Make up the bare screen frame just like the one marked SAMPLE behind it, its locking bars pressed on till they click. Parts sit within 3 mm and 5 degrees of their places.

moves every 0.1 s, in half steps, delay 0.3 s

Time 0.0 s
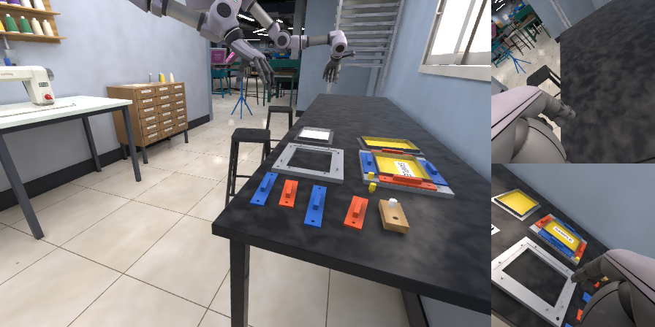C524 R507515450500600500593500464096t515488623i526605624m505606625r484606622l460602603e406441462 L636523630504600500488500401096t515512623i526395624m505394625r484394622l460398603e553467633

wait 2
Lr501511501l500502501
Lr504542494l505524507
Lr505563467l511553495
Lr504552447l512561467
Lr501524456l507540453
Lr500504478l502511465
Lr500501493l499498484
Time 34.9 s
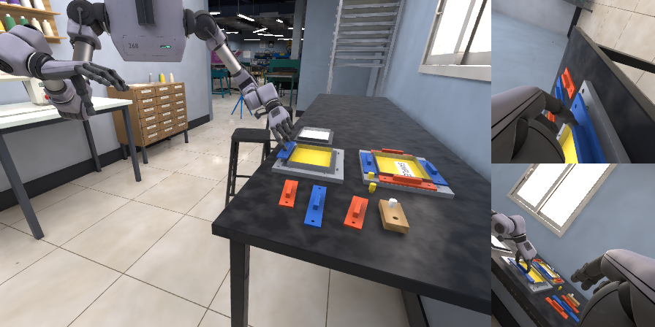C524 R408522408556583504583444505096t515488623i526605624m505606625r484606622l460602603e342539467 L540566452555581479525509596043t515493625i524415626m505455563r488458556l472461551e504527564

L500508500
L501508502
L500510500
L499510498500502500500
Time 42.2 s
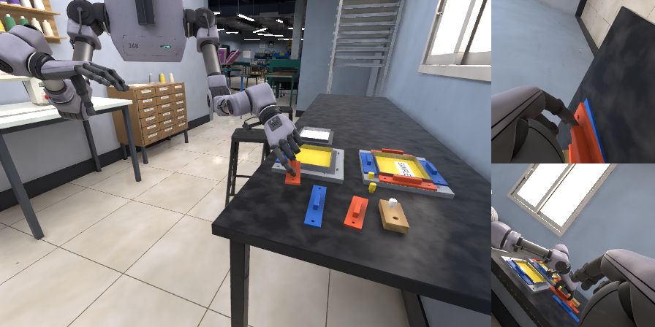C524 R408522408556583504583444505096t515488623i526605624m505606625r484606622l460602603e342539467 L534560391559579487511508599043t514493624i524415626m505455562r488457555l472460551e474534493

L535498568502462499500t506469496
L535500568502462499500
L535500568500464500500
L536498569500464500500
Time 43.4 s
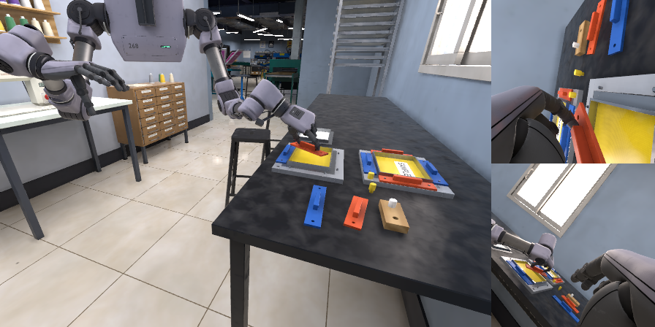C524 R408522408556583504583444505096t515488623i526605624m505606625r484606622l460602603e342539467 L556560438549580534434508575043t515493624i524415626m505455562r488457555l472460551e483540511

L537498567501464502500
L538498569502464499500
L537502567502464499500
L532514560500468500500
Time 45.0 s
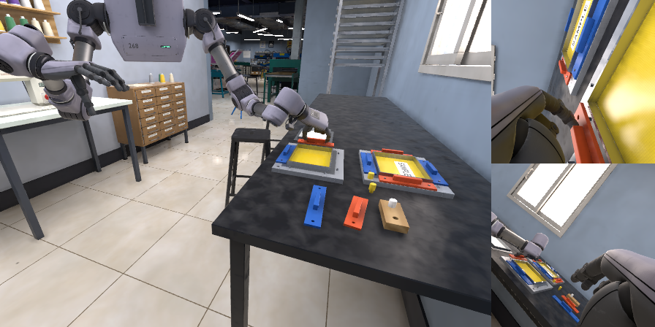C524 R408522408556583504583444505096t515488623i526605624m505606625r484606622l460602603e342539467 L572567472522580556404508526043t514493624i524415626m505455562r488457555l472460551e498535522

L499508498
L500510500
L500510500
hold
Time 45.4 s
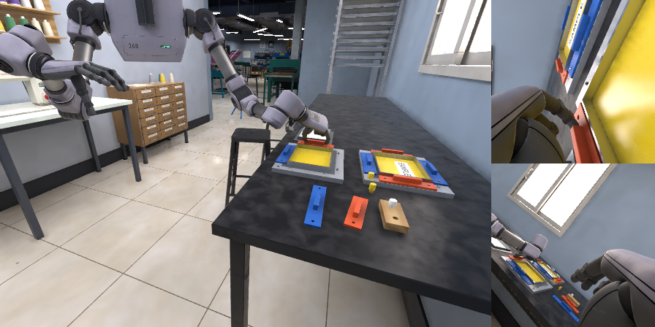C524 R408522408556583504583444505096t515488623i526605624m505606625r484606622l460602603e342539467 L572568472521579557404507526043t514493624i524415626m505455562r488457555l472460551e497536521

hold
L497510499
L496518500
L495526498t507469496
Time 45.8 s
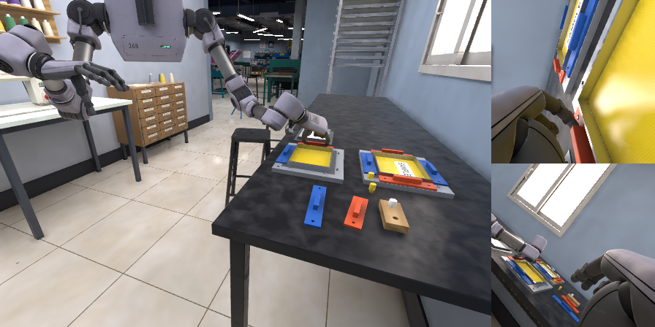C524 R408522408556583504583444505096t515488623i526605624m505606625r484606622l460602603e342539467 L572570472522580557404508526043t514493624i524415626m505455562r488457555l472460551e497536521

L493534499
L491538500t506469496i498528495
L487540501
L488540503
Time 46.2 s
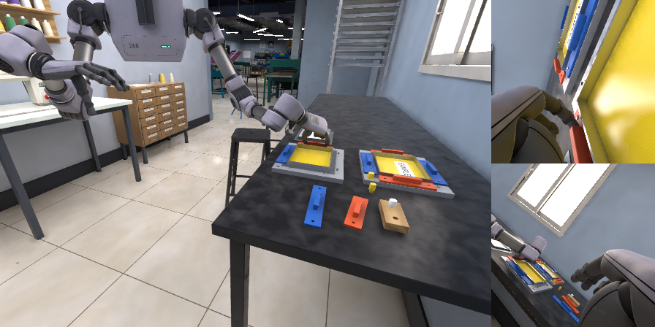C524 R408522408556583504583444505096t515488623i526605624m505606625r484606622l460602603e342538467 L572571471522579557404509525043t511494624i524416626m505455562r488457555l472460551e496536520

hold
hold
L491524504t504483500i499513499
L494508505t501500500i500501500
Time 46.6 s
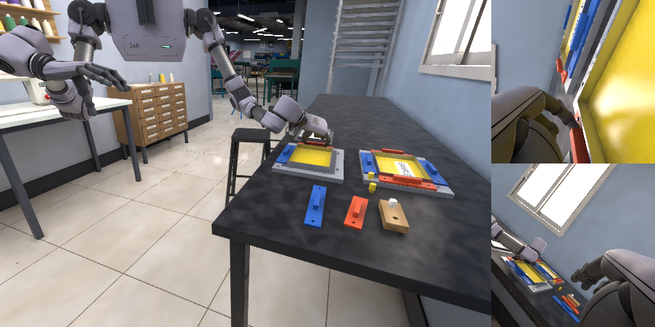C524 R408522408556583504583444505096t515488623i526605624m505606625r484606622l460602603e342539467 L573571471524579557404512524044t509496624i524418625m505455562r488457555l472460551e495536520

L495500504t500501500i500499500
L497494503t499502500
L499492503t499502500i500501500
L501490502
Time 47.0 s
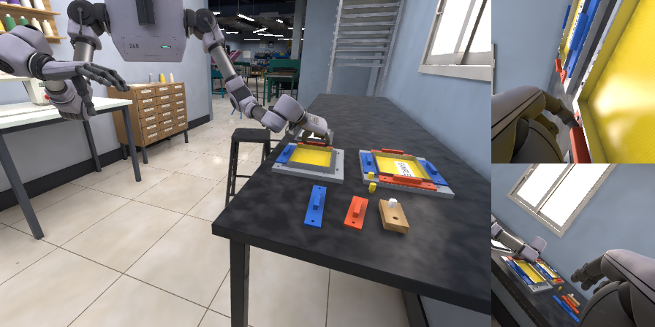C524 R408522408556583504583444505096t515488623i526605624m505606625r484606622l460602603e342539467 L572571471523579556404510525045t510496624i524416625m505455562r488457555l472460551e496536520

L500482500t500505500i500498500m500500501r500500501
L498470496500502500500t503504500i501493500m500501505r500502505l500501504
L488456483500508500500t504502500m500502507r500501505
L478448466500516500500t504499500i500496500m500501509r500501505l500501504
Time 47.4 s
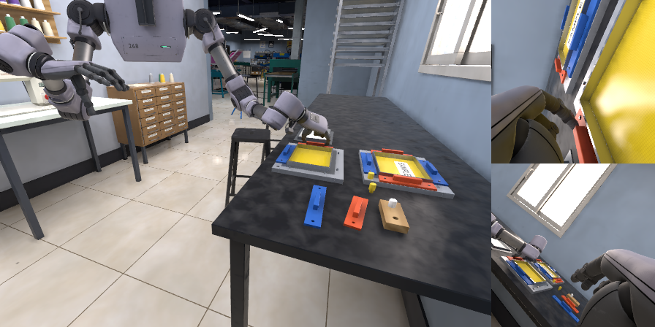C524 R408522408556583504583444505096t515488623i526605624m505606625r484606622l460602603e342539467 L572569472522580557404508526048t509498624i524414625m505455562r488457555l472460551e497536521

L464462446500526500500t503498500r500501505l500501504
L454478433500532500500i500501500m500499504r500501505l500501504
L449488426500536500500m500500502r500501504l500501504
L450492428500536500500l500501502
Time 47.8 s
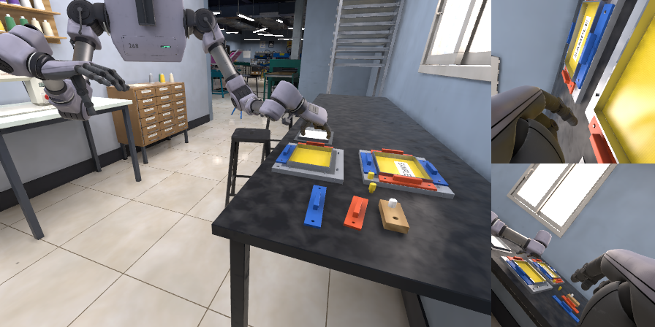C524 R408522408556583504583444505096t515488623i526605624m505606625r484606622l460602603e342539467 L569560467526580555406508534053t513500624i525407625m505457571r488459561l473461555e497536521

L452492427500536500500m500500501l500501501
L452492427498536501500
L451492426498538501500
L450492428500538500500
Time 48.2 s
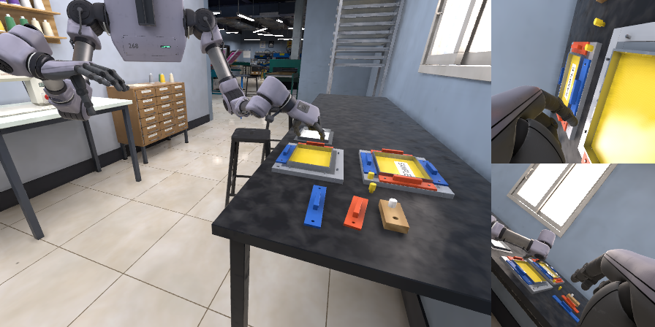C524 R408522408556583504583444505096t515488623i526605624m505606625r484606622l460602603e342539467 L559557451540579546418508557052t514499624i525408625m505457574r489460566l473462559e489539515

L450490428500536500500
L452490427498536501500
L452492427498538501500
L452492427498538501500
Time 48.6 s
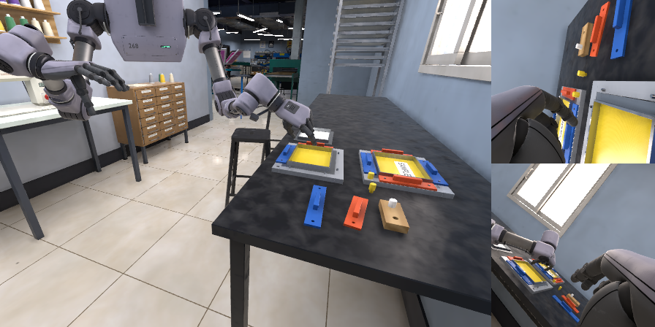C524 R408522408556583504583444505096t515488623i526605624m505606625r484606622l460602603e342539467 L549555435551579534437508577052t514499624i525408625m505457574r489460566l473462559e480540509

L453492429501536502500
L454492428501536502500
L454490427498536501500
L453492429498536501500
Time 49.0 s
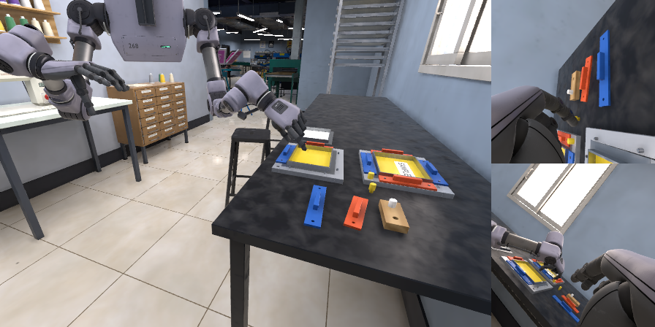C524 R408522408556583504583444505096t515488623i526605624m505606625r484606622l460602603e342539467 L539553418557580519460508591052t514499624i525408625m505456574r489460566l473462559e472540502

L453492429498538501500
L454490428498538501500
L457490434498534501500
L464492444500528500500
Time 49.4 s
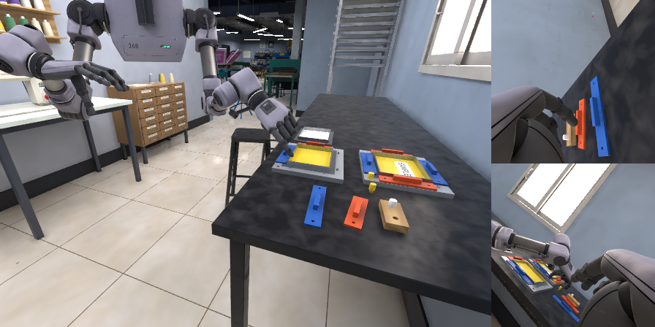C524 R408522408556583504583444505096t515488623i526605624m505606625r484606622l460602603e342539467 L530551402560580503485507599052t514499624i525408625m505456574r489460566l473462559e467537495

L472496458500522500500
L482498471498516501500
L492498486
hold
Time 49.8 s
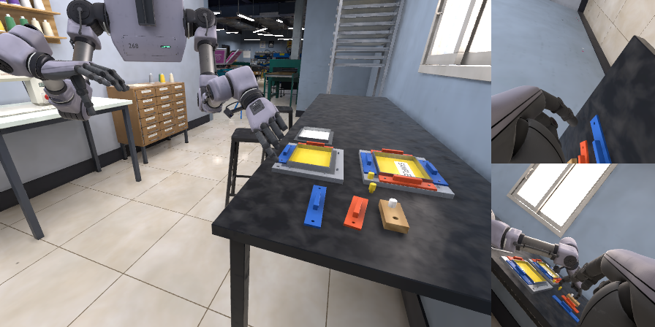C524 R408522408556583504583444505096t515488623i526605624m505606625r484606622l460602603e342539467 L521549388559580489508507599052t514499624i525408625m505456574r489460566l473462559e464533488

hold
hold
hold
hold
L500500500 B500504499
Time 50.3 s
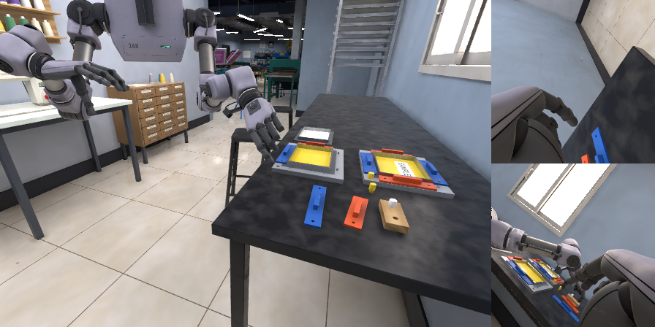C524 R408522408556583504583444505096t515488623i526605624m505606625r484606622l460602603e342539467 L519549386558580485513508599052t514499624i525408625m505456574r489460566l473462559e464532486

B501514494
B503527488
B506540482
B507551478
B508559475
B508562474
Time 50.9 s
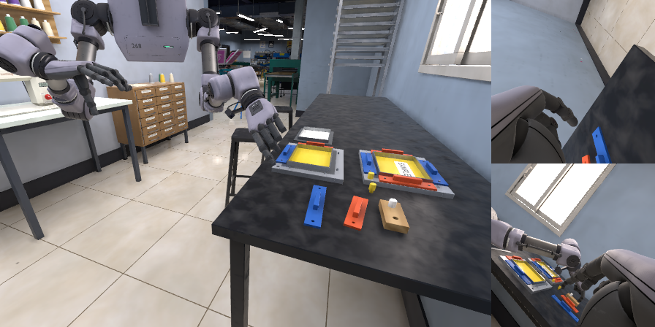C524 R410522409556583503583444504096t515488623i526605624m505606625r484606622l460602603e346539469 L522549384558580484515508599052t514499624i525408625m505456574r489460566l473462559e469532486

B508560474
B508555476
B506544481
B505533486
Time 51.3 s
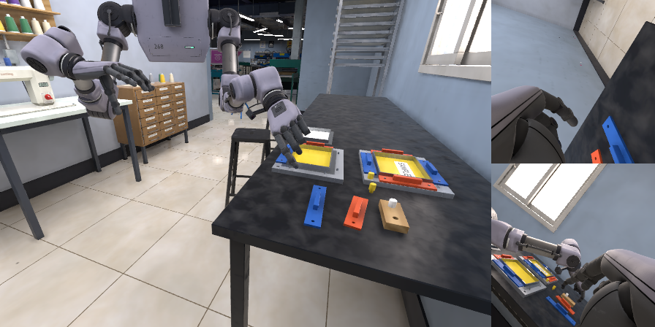C524 R424522410556583499583444499096t515488623i526605624m505606625r484606622l460602603e365539475 L534549380557580481521508598052t514499624i525408625m505456574r489460566l473462559e489532484

B502519492
hold
hold
hold
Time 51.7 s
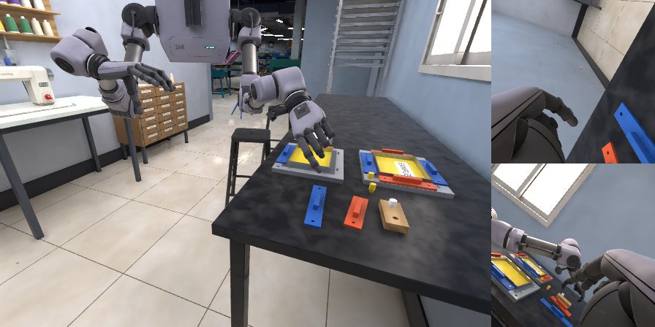C524 R439522412556583495583444493096t515488623i526605624m505606625r484606622l460602603e382539480 L547549373556580477527508596052t514499624i525408625m505456574r489460566l473462559e506532481

hold
hold
hold
hold
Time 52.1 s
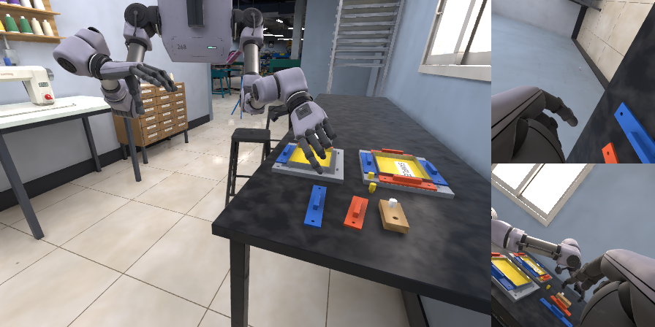C524 R439522412556583495583444493096t515488623i526605624m505606625r484606622l460602603e383539480 L546549373555580477528508596052t514499624i525408625m505456574r489460566l473462559e507532481

hold
hold
L500516500
L500534500
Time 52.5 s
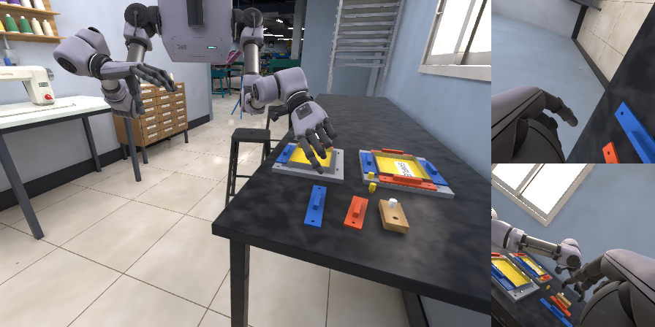C524 R439522412556583495583444493096t515488623i526605624m505606625r484606622l460602603e383539480 L547549373555580477528508596052t514499624i525408625m505456574r489460566l473462559e507532481

L501552502
L503560501
L502564499
L502562499
